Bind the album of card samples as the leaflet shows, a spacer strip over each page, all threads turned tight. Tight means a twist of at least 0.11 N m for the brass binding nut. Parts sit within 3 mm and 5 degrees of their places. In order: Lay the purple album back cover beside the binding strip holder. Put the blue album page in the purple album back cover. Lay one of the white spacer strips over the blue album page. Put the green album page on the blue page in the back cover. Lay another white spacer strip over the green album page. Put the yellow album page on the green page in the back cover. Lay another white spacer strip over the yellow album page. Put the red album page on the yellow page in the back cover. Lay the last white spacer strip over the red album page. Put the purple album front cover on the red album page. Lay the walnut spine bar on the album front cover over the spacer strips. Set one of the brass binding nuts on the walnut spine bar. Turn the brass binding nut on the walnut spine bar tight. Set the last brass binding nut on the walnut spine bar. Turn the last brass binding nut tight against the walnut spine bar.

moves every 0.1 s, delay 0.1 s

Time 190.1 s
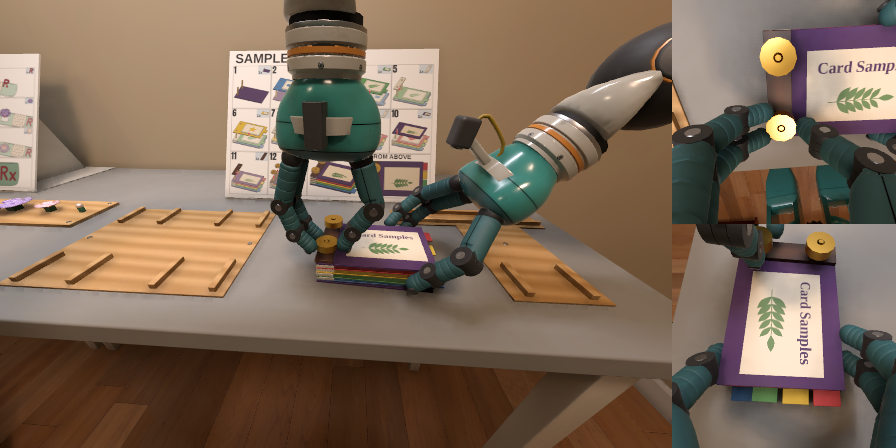C529 R522540309433573508503492600087t500447646i512552646m488550647e623478266 L499535303500600500596500472019t500518646i512484647m488482646e425470287 E497530

L499500499500556500500t500484494i500507497m500511497e499496500
L499500500500557500500t500485494i500509496m500512496
L499500501499557500500
L499500501499558500500
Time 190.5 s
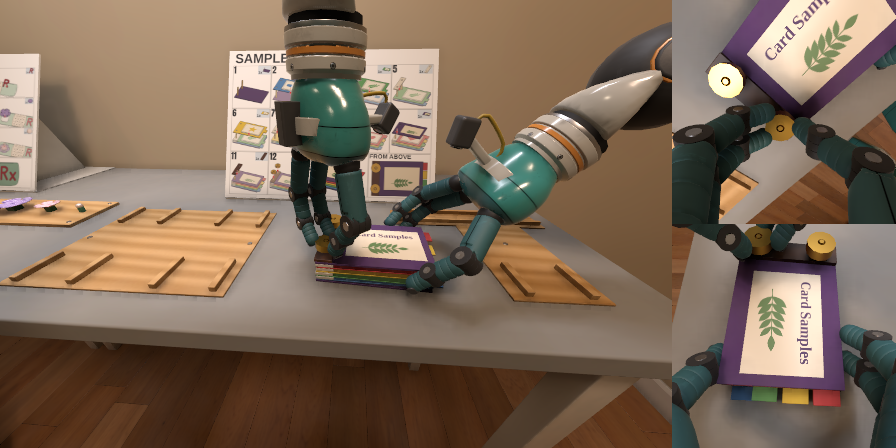C529 R522540309433573508504492600087t500447646i512552646m488550647e623478266 L498535303500600500546500411014t500515645i512485646m488483646e425469287 E497530

L499500501500558500500i500508497e499497500
L499500501500557500500
L500500501500557500500
L500500501499557500500
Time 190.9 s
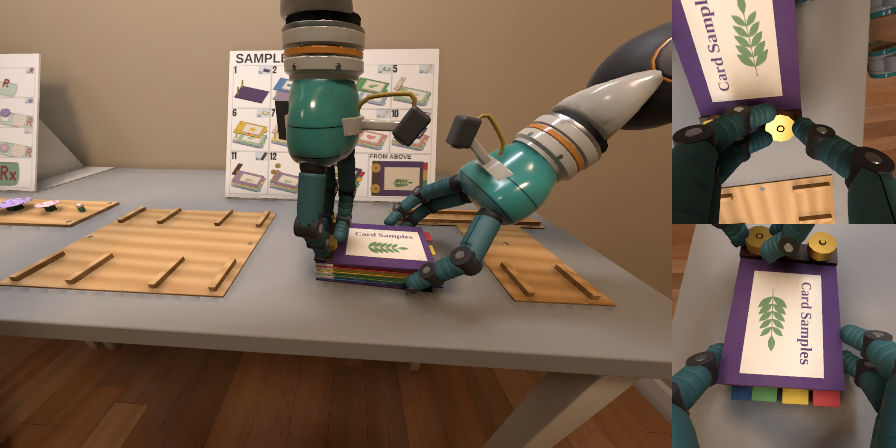C529 R522540309433573508504492600087t500447646i512552646m488550647e623478266 L498535303500600500462500408014t500515645i512486646m488484646e425468287 E497530

L500500501499557500500e500497500
L501500501500558499500
L501500501500558499500
L501500501499557500500
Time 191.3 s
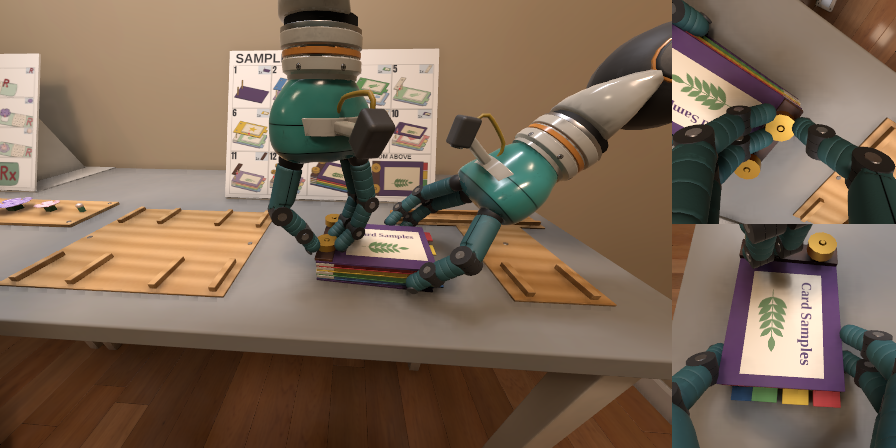C529 R523540309433573508504492600087t500447646i512552646m488550647e623478266 L498535303500600500402500480014t500515645i512486646m488484646e425468287 E497530

L502500501499557500500
L502500501500555500500e502497500
L502500500500542500500
L502500500500527500500
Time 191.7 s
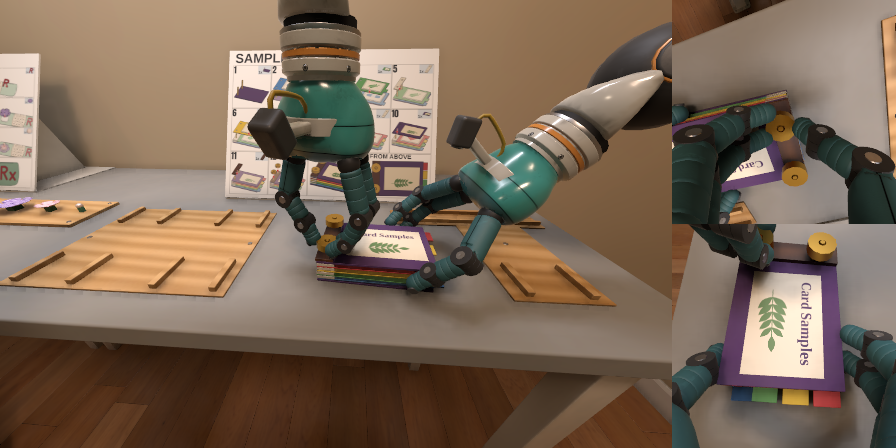C529 R523540309433573508504492600087t500447646i512552646m488550647e623478266 L498535303500600500414500551014t500515645i512485646m488484646e425468287 E497530

L502500500500520500500
L502500500500519500500
L502500500500519500500
L501500500500519500500
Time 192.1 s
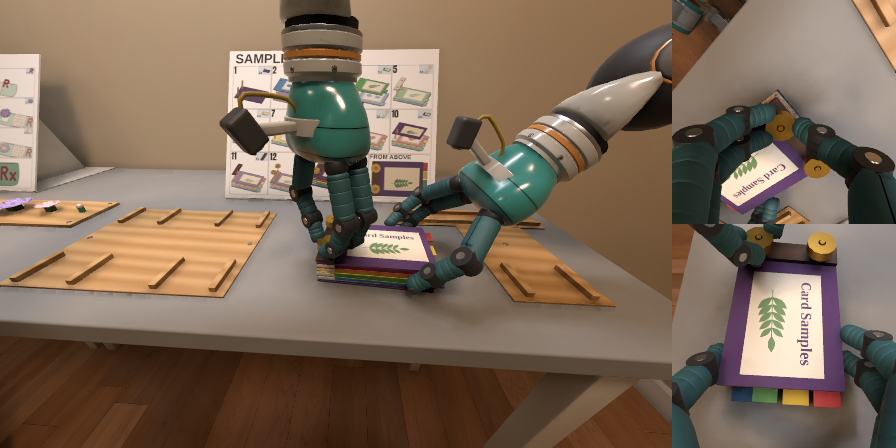C529 R523541309433573508504492600087t500447646i512552646m488550647e623478266 L498535303500600500441499581014t500515645i512485646m488484646e425468287 E497530

L501500499499519500500
L501500499499519500500
L502500500500519500500t500488495i500506498m500509497
L501500500500519500500t500487495i500508498m500510497
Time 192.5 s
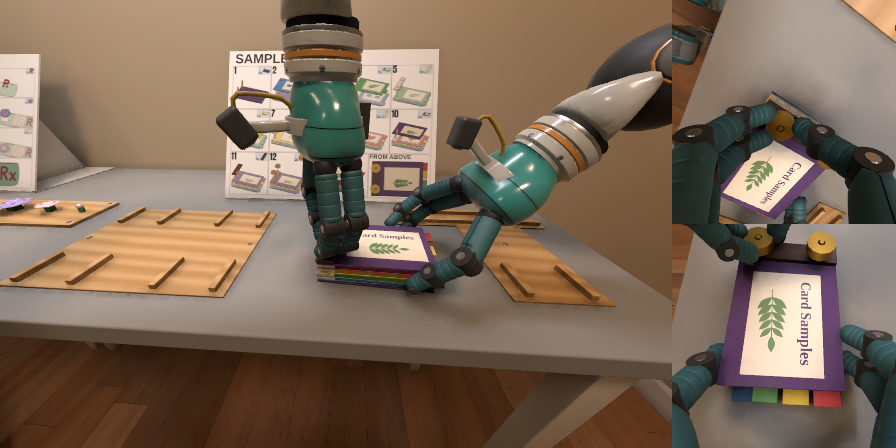C529 R523541309433573508504492600087t500447646i512552646m488550647e623478265 L498535303500600500463500593014t500515645i512485646m488484646e425468287 E497530

L501500499500519499500t500486494i500508497
L501500499500521499500e500496500
L501500499500535500500t500487495m500509497
L501500499500548500500t500486494m500510496
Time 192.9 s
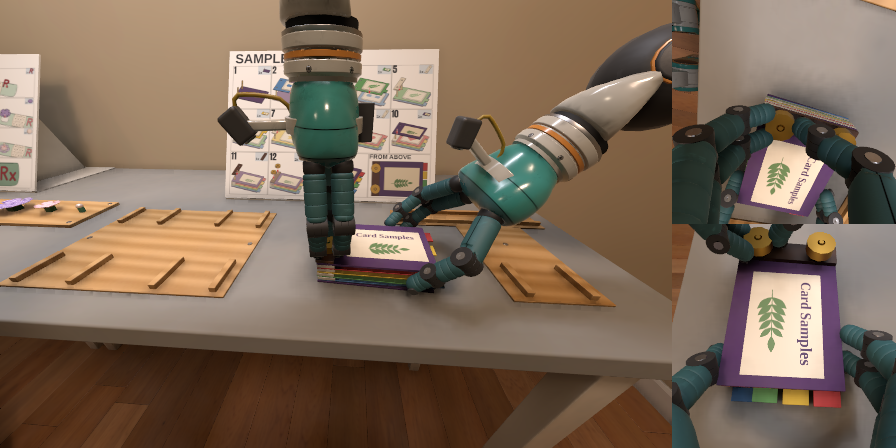C529 R523541309433573508504492600087t500447646i512552646m488550647e623478265 L498535303500600500499500600014t500515645i512485646m488484646e425467287 E497530

L501500500500546500500t500490497i500505498m500507498
L501500500500537500500t500489496i500507498m500508498
L501500500500521500500t500490497i500506498m500507498
L500500500t500489495i500508497m500508497
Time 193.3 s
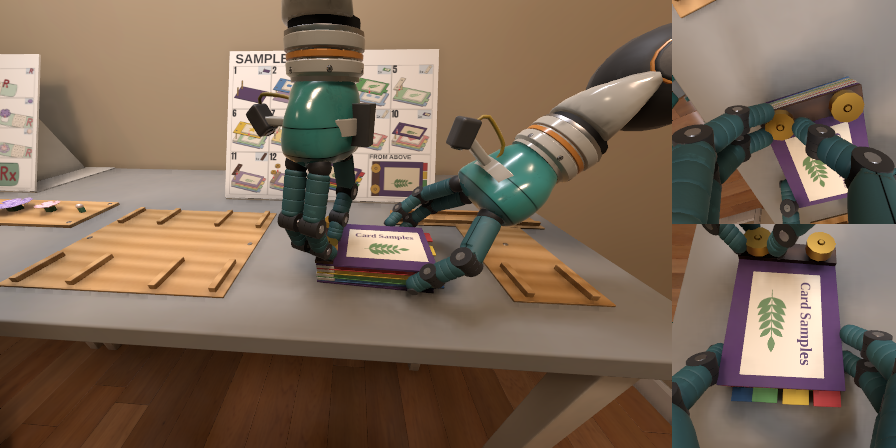C529 R522541309433573508503492600087t500447646i512552646m488550647e623478266 L498535303500600500554500584014t500515646i512484646m488484646e425467287 E497530

L500500500500501500500t500488495i500509496m500510496
Lt500486494i500511496m500511496
Lt500490496i500508497m500508497
Lt500497499i500503500m500503500
L500500500500499501500t500501500i500499500m500499500
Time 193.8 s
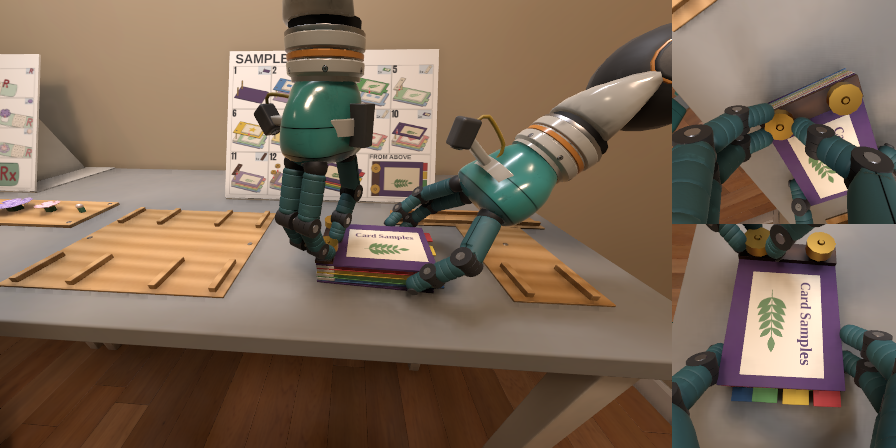C529 R523541309433573508503492600087t500447646i512552646m488550647e623478266 L499535303500600500559500581015t500515646i512484646m488484646e425467287 E497530

Lt500502500i500498500m500498500
L500500500500497500500t500503500i500497500m500497500
L499500500500489500500t500504500i500496500m500496500
L499499500500479500500t500506500i500495500m500495500
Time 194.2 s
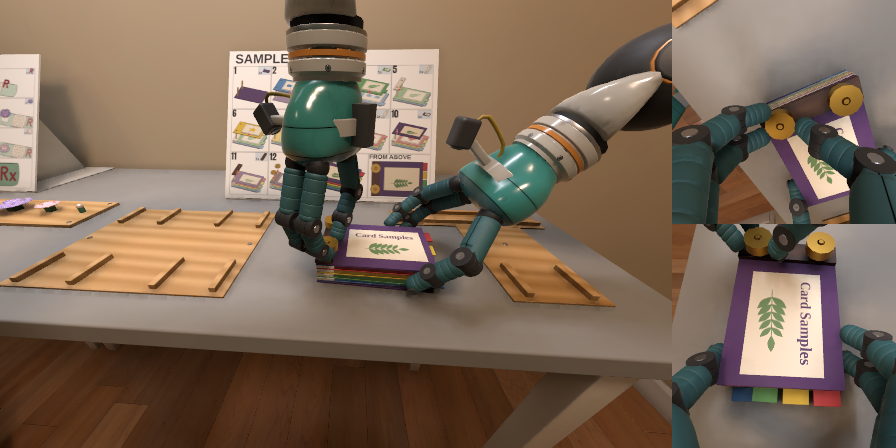C529 R522541309433573508503492600087t500447646i512552646m488550647e623478266 L499535303500600500555500584020t500518646i512481647m488481647e426467287 E497530

L499499500500466500500t500504500i500497500m500498500e499497500
L499499500500456500500i500499500
L499499500501452500500
L500500500501451500500
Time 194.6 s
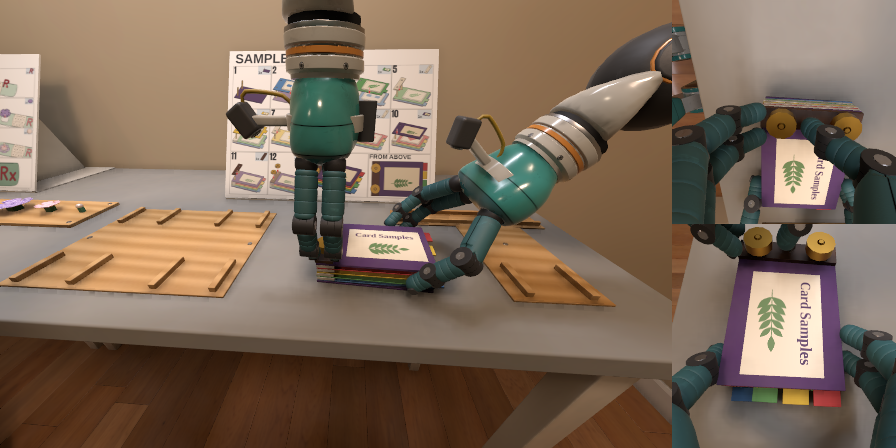C529 R522541309433573508503492600087t500447646i512552646m488550647e623478266 L498535303500600500503500600028t500522646i512478647m488478647e426467287 E497530

L500500500500451500500e500499500
L499500500500451500500
L499500500500451500500
L499501500500453500500
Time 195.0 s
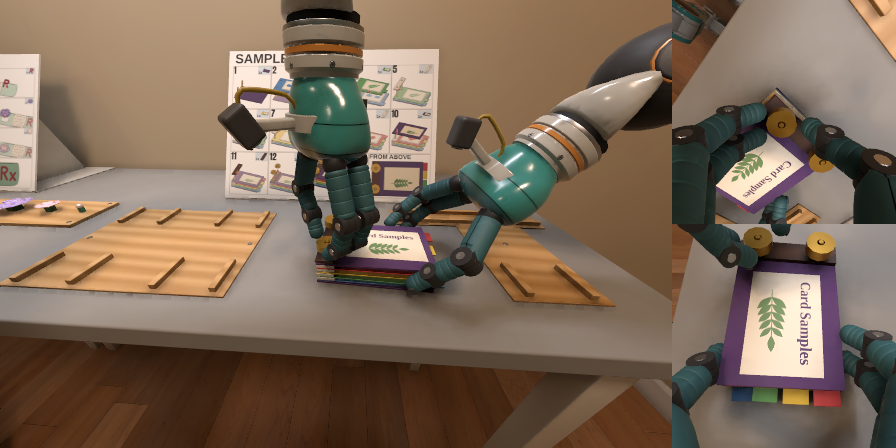C529 R523541309433573508503492600087t500447646i512552646m488550647e623478266 L498535303500600500434500576027t500522646i512478647m488479647e425467287 E497530

L500501500500459500500
L500501499500468500500e500498500
L500501499500483500500
L500500500500495500500
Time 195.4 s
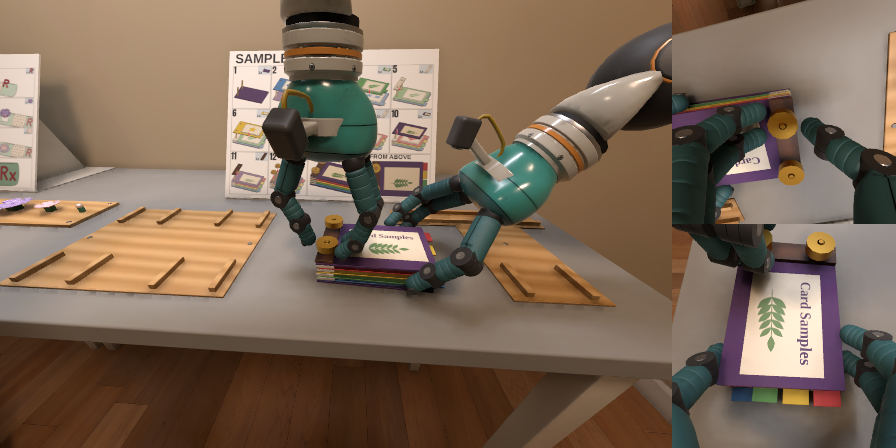C529 R523541309433573508503492600087t500447646i512552646m488550647e623478266 L498535303500600500405500530027t500522646i512478647m488479647e425467287 E497530

L500500500500499500500
hold
hold
L499500500500501500500t500495500i500504500m500504500
L499500499t500494500i500505500m500505500
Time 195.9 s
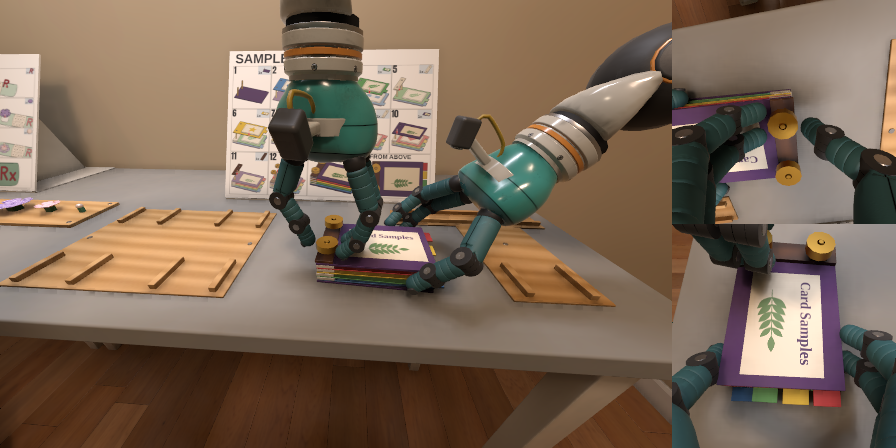C529 R522541309433573508503492600087t500447646i512552646m488550647e623478266 L498535303500600500404500528027t500522646i512478647m488479647e425467287 E497530

L500501499500501500500t500494500i500505500m500505500
L500501500500502500500t500494500i500505500m500505500
L500500500500502500500t500500499i500505500m500505500
L500500500500503500500t500495498i500503499m500503499
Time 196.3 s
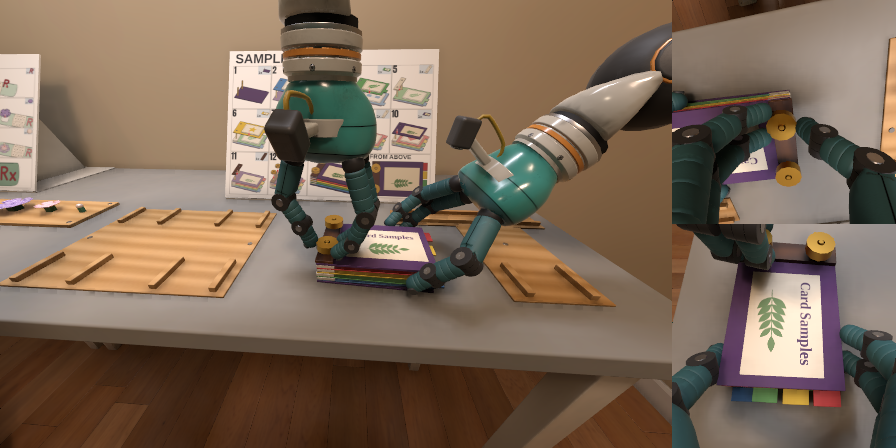C529 R523541309433573508503492600087t500447646i512552646m488550647e623478266 L498535303500600500405500531018t500517646i512483647m488483647e425467287 E497530

L500501500500512500500t500488495i500508497m500508497
L500501500500520500500t500480492i500512495m500512495
L500500500500521500500t500479491i500513495m500514494
L501500500500519500500i500513495m500515494
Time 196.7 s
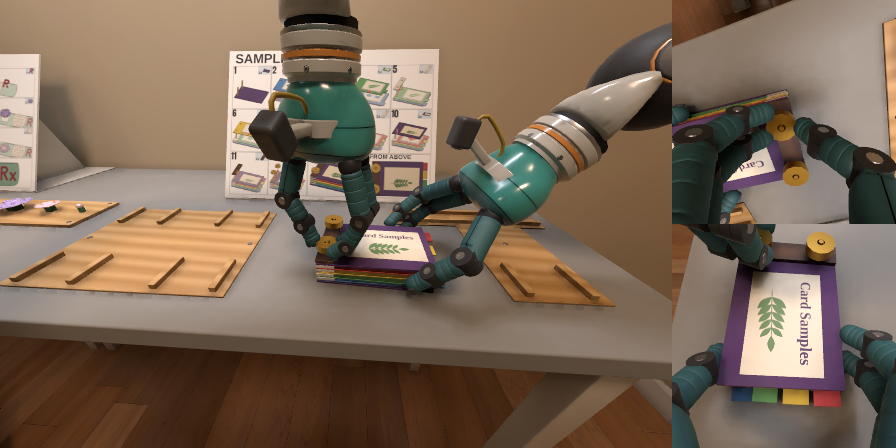C529 R522541309433573508503492600087t500447646i512552646m488550647e623478266 L498535303500600500413500549014t500515645i512485646m488485646e425467287 E497530

L501500500500517500500
L500499499500514500500i500514494
L500499499500510500500
L500500500500507500500
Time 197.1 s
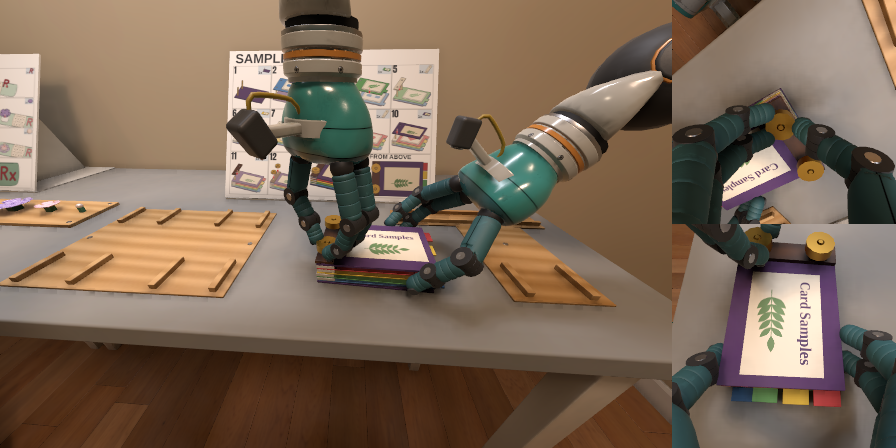C529 R523541309433573508503492600087t500447646i512552646m488550647e623478266 L498535303500600500426500567013t500515645i512485646m488486646e425468287 E497530

L500500500500506500500
L500500500500505500500
L500500500500505500500
L500500500500506500500
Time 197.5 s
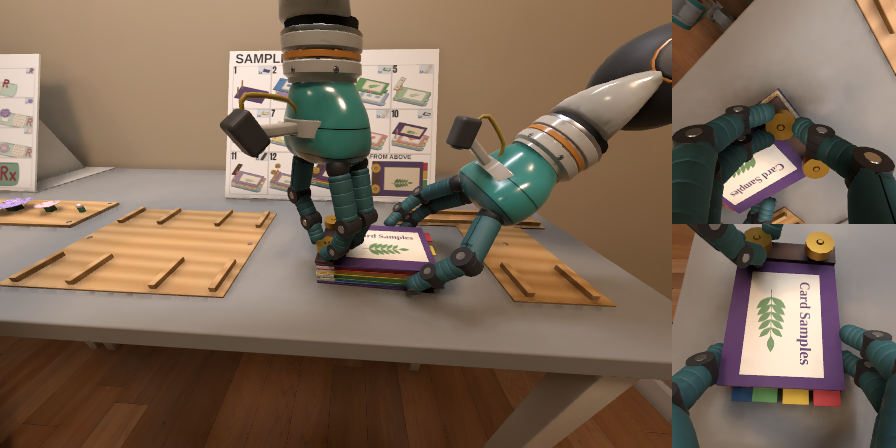C529 R522541309433573508503492600087t500447646i512552646m488550647e623478266 L498535303500600500432500573013t500515645i512485646m488486646e425468287 E497530

L500500500500509500500
L500500500500513500500
L500499500500515500500
L500499500499515500500
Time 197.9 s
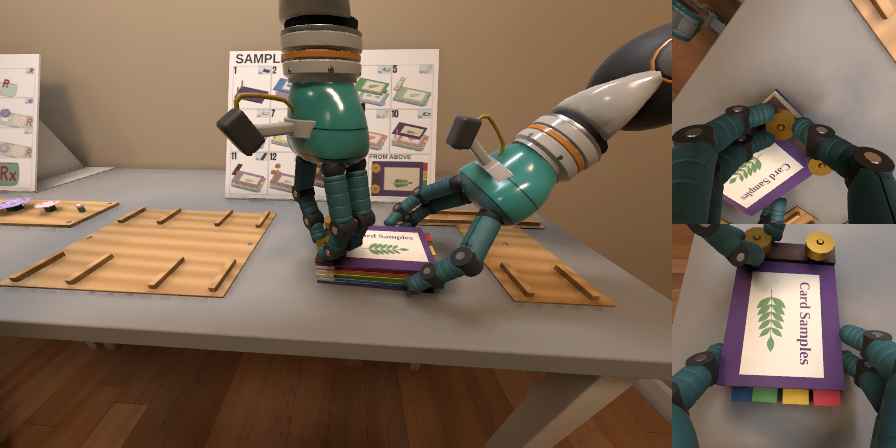C529 R522541309433573508503492600087t500447646i512552646m488550647e623478266 L498535303500600500443500582013t500515645i512485646m488486646e425468287 E497530

L501500500499515500500
L501500499500515500500
L500499499500515500500e500496500
L500500500500515500500
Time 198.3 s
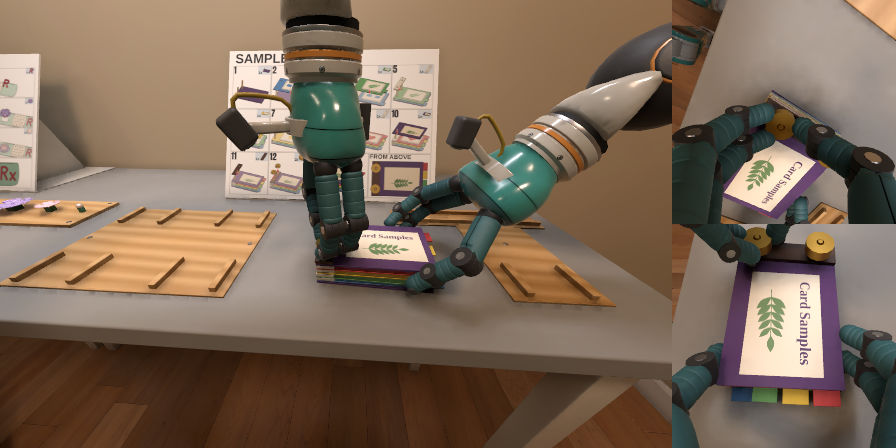C529 R522541309433573508503492600087t500447646i512552646m488550647e623478266 L498535303500600500465500594013t500515645i512485646m488486646e425467287 E497530

L500500500500515500500
L500499499500515500500
L500499500500511500500
L500500500500507500500
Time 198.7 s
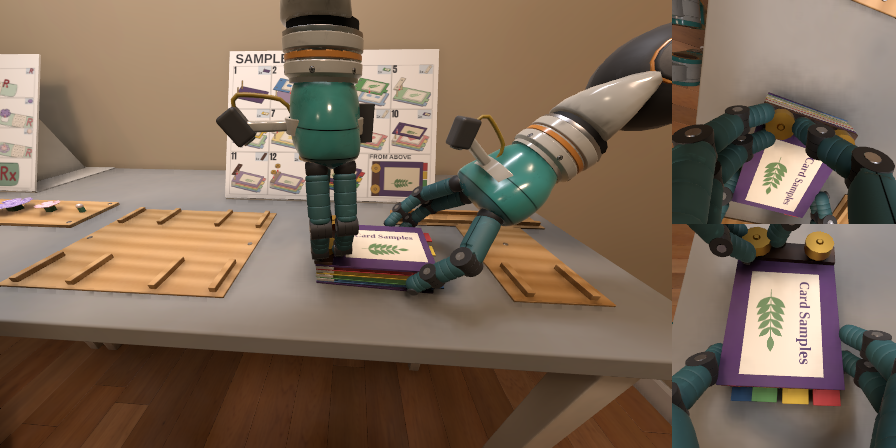C529 R522541309433573508503492600087t500447646i512551647m488550647e623478266 L498535303500600500484500599013t500515645i512484646m488486646e425467287 E497530

L500500500500506500500
L500499499500505500500
L500500499500505500500
L500500500500506500500
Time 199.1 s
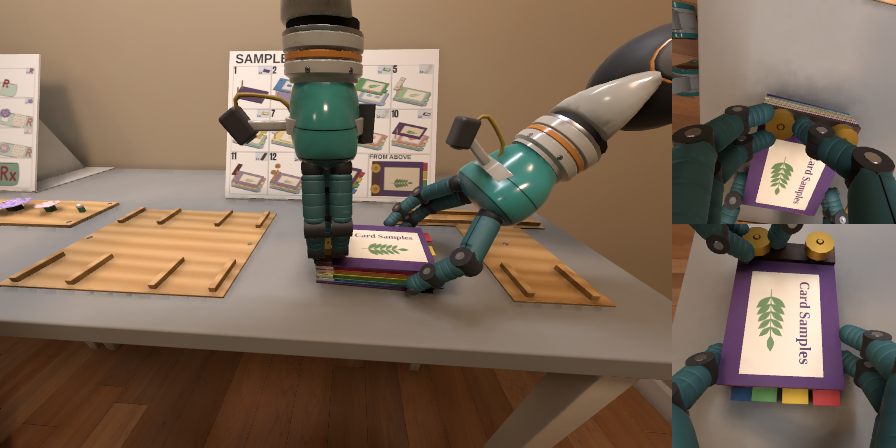C529 R522541309433573508503492600087t500447646i512551647m488550647e623478266 L498535303500600500493500600013t500515645i512484646m488486646e425467287 E497530

L500499500500506500500
L500499500500505500500
L500500500500505500500
L500500499500505500500
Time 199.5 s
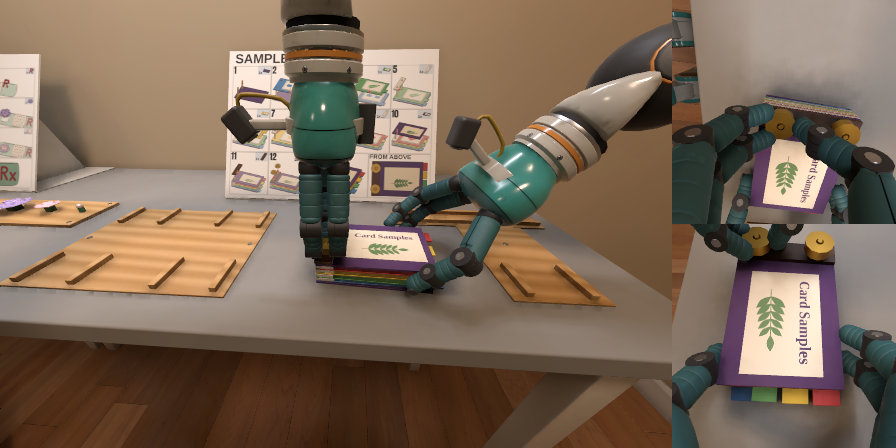C529 R522541309433573508503492600087t500447646i512551647m488550647e623478266 L498535303500600500501500600013t500515645i512484646m488486646e425467287 E497530

L500499499500505500500
L500499500500506500500
L500500500500510500500
L500500499500513500500
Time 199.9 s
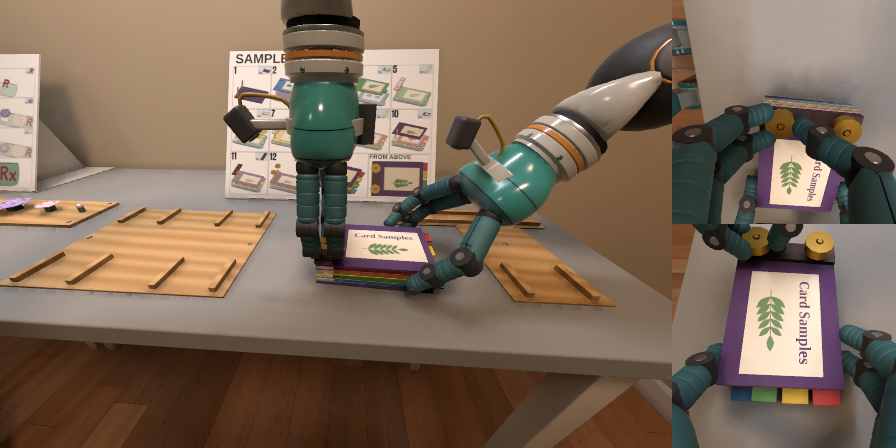C529 R522541309433573508503492600087t500447646i512551647m488550647e623478266 L498535303500600500508500600013t500515645i512484646m488486646e425467287 E497530

L500499499500513500500
L500500500500510500500
L500500500500506500500
Li500516494m500512495
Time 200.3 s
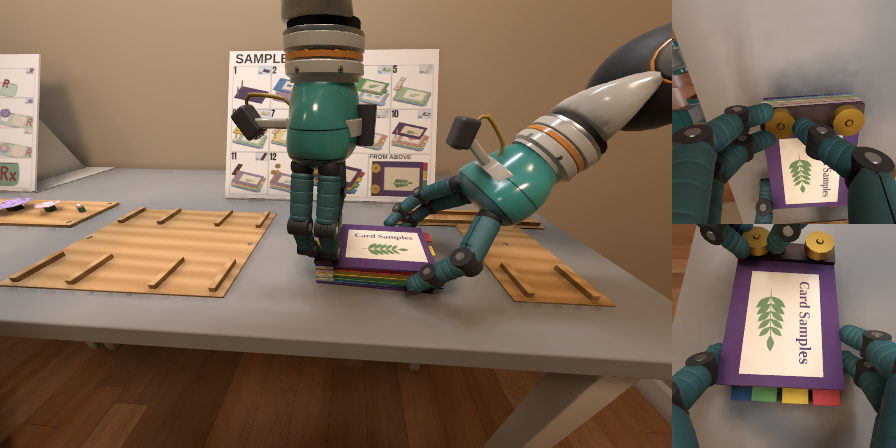C529 R522541309433573508503492600087t500447646i512551647m488550647e623478266 L498535303500600500525499597013t500515645i512484646m488486646e425468287 E497530

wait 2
Lt500490496i500508497m500506497
L500499500500499500500t500501500i500501500m500501500
Lt500502500i500499500m500499500
L500500500500497500500t500502500i500497500m500497500
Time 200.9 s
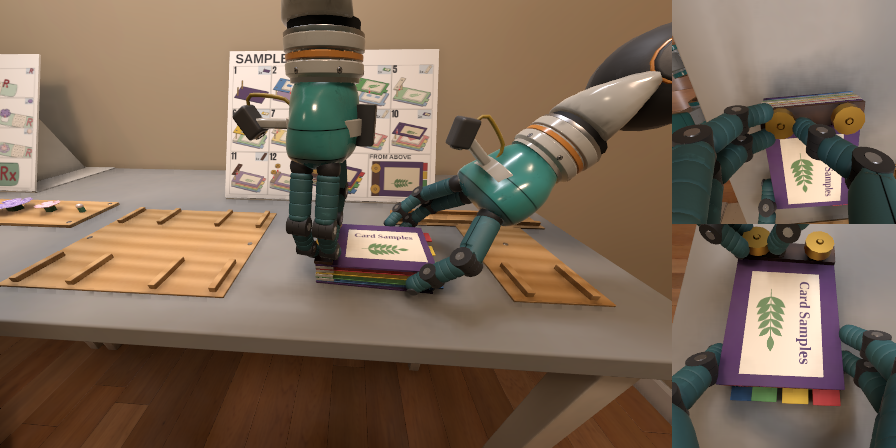C529 R522541309433573508503492600087t500447646i512551647m488550647e623478266 L498535303500600500526500596015t500516646i512483646m488486646e425468287 E497530

L499499500500489500500t500503500i500496500m500496500
L499499500500479500500t500505500i500495500m500494500e500496500
L499499500500467500500m500495500
L500499500500457500500i500499500
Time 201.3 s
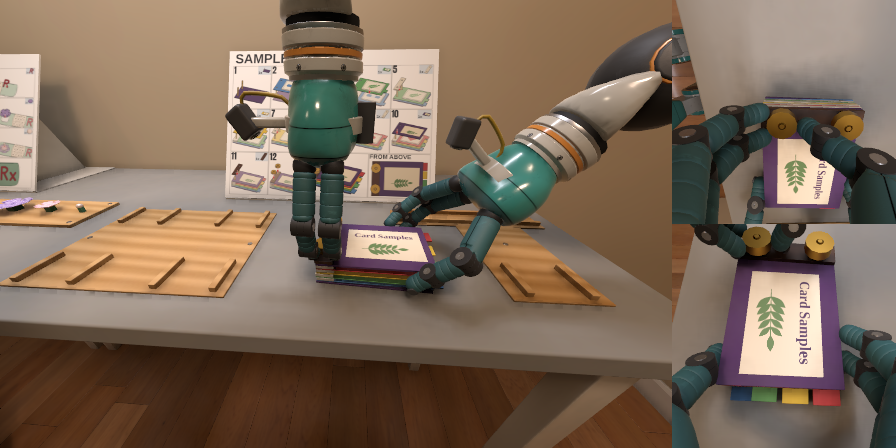C529 R522541309433573508503492600087t500447646i512551647m488550647e623478266 L498535303500600500503500600024t500521646i512479647m488481646e425467287 E497530

L500500500500453500500
L500500500500452500500
L499500500500452500500e500498500
L499500500500453500500
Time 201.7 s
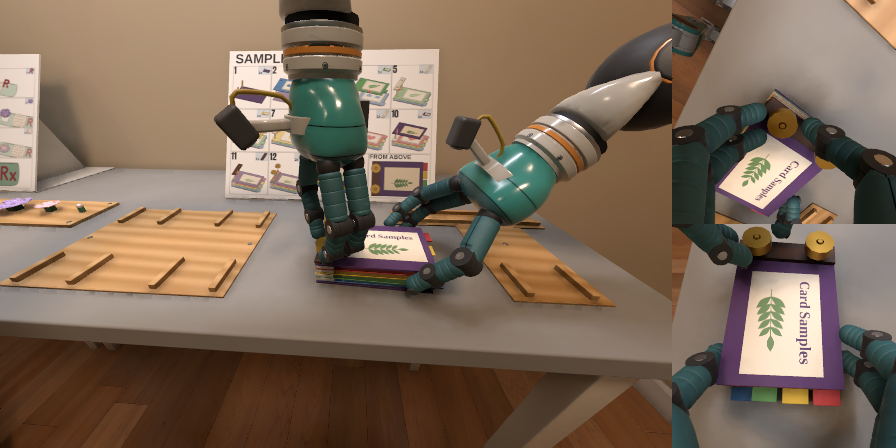C529 R522541309433573508503492600087t500447646i512551647m488550647e623478266 L498535303500600500444500583028t500523646i512478647m488478646e425468287 E497530

L500500500500460500500
L500501499500469500500
L500501500500483500500
L500501500500494500500
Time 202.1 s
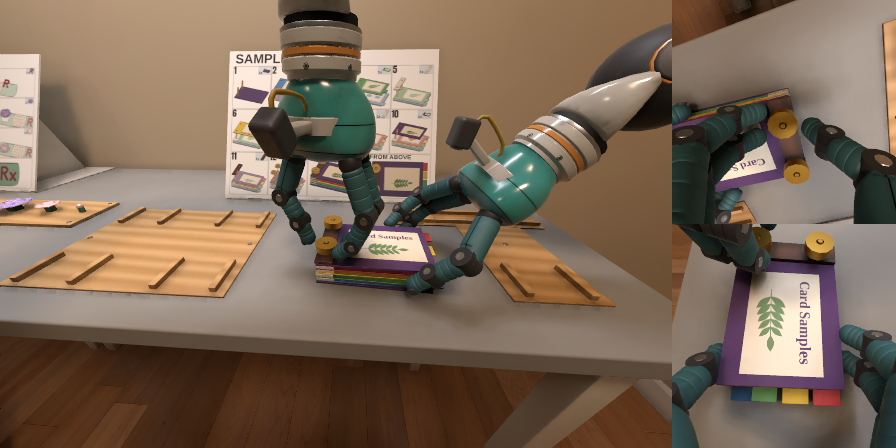C529 R522541309433573508503492600087t500447646i512551647m488550647e623478266 L498535303500600500406500534028t500523646i512478647m488478646e425468287 E497530

hold
hold
L500500499500501500500t500495500i500504500m500504500
L499500499500502500500t500494500i500505500
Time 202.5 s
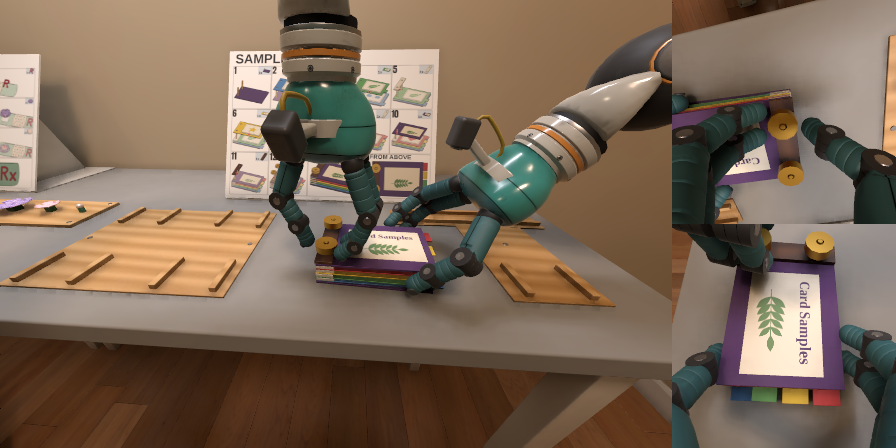C529 R522541309433573508503492600087t500447646i512551647m488550647e623478266 L498535303500600500405500532028t500523646i512478647m488478646e425468287 E497530

Lt500494500i500505500m500504500
L500500500500501500500t500494500i500505500m500504500
L500500500500502500500t500499499i500505500m500501500
L501500500500503500500t500500499i500505500m500499500
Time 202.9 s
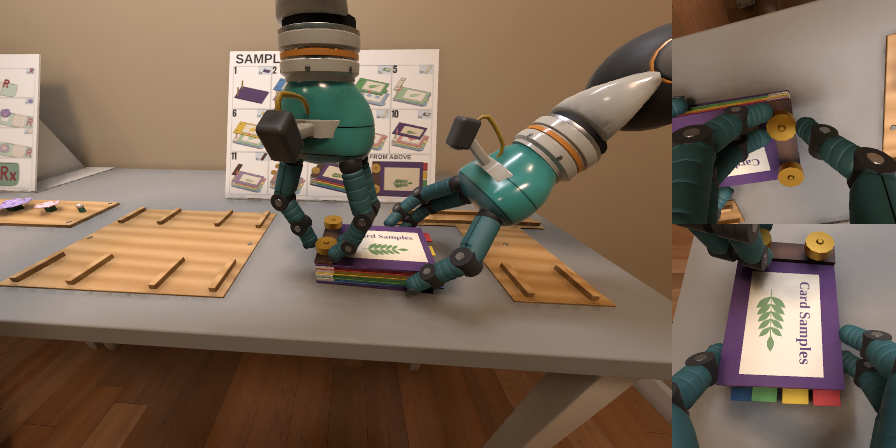C529 R522541309433573508503492600087t500447646i512551647m488550647e623478266 L497535302500600500406500534018t500518646i512483647m488482647e424468287 E497530

L501500500500507500500t500493498i500503499m500504499
L500500500500512500500t500485495i500508497m500510497
L500500500500515500500t500482493i500509496m500512496
L501500501500515500500t500486494i500508496m500509497
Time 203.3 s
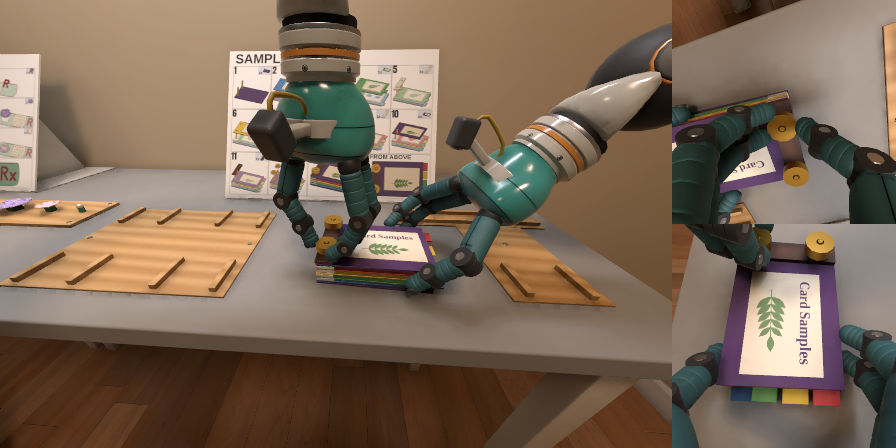C529 R522541309433573508503492600087t500447646i512551647m488550647e623478266 L497535302500600500411500547016t500516646i512485647m488483646e424468287 E497530

L501500501500515500500t500485493i500510496m500510496
L501500500500515500500t500483492m500512495
L501500500500515500500t500481492i500510496m500514495
L502499500500515500500t500480491i500511496m500516494
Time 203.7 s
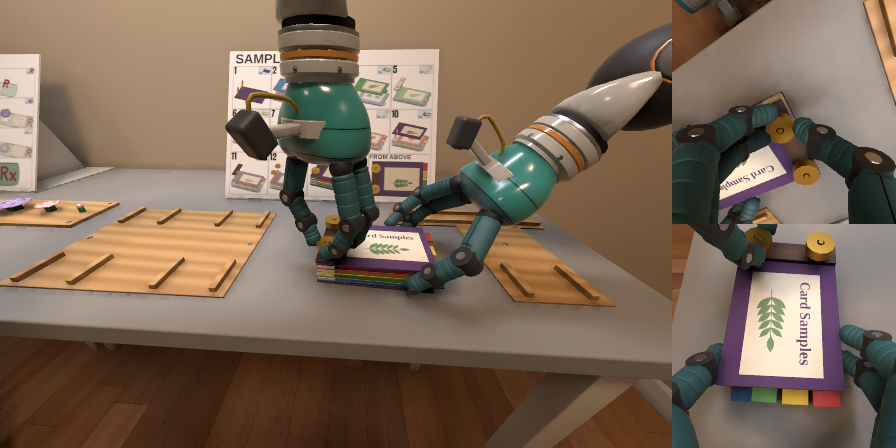C529 R523541309433573508504492600087t500447646i512551646m488550647e623478266 L497536303500600500422500563014t500515645i512487646m488483646e424468287 E497530

L502499500500512500500e501496501
L501500500500508500500i500511495
L501500500500505500500i500512495
L501499500500505500500
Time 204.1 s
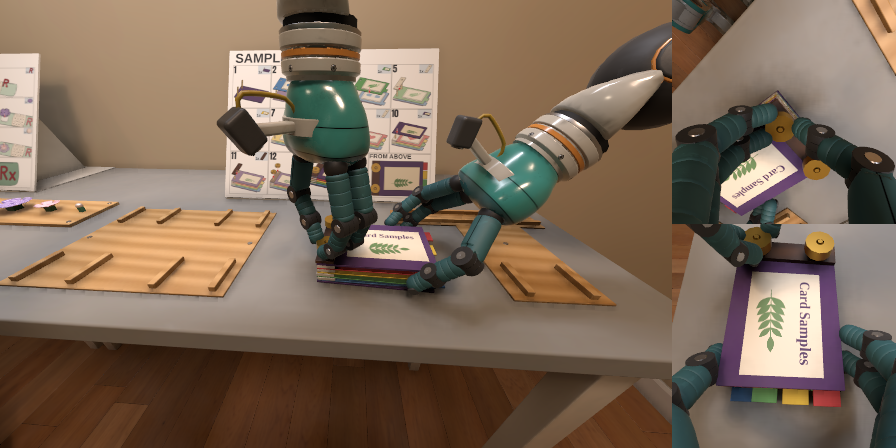C529 R523540309433573508503492600087t500447646i512551646m488550647e623478266 L497535303500600500435500576013t500515645i512486646m488484646e425467287 E497530

L500500499500505500500
L500500499500506500500
L500500500500509500500
L500500500500512500500
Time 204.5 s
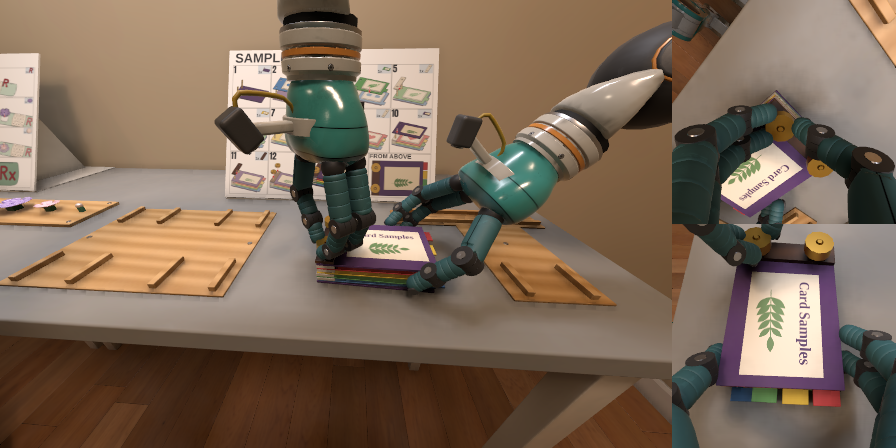C529 R523540309433573508503492600087t500447646i512551646m488550647e623478266 L497535303500600500440500580013t500515645i512486646m488484646e425467287 E497530

L500500500500511500500
L500500499500508500500i500514494m500513495
L500500499500506500500
R500500500 L500500500500499500500
